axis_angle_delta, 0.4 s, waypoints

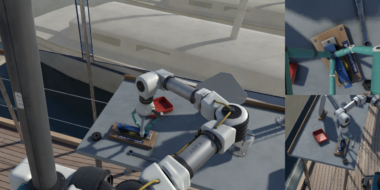R 539 -110 30, -1 1 -100, -58 82 1, 10, tips 0 -10 168, 10 6 167, -10 6 168. Camera -216 -291 855, 77 20 -61, 28 -96 4

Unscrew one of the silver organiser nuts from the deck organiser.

position: 0.0 -0.1 0.0; rotation: 0.00 -0.01 1.00 59.5; gripper: 0.0; thumb: 0.0 0.4 -0.3; index: -0.6 -0.4 -0.3; middle: 0.7 -0.3 -0.4
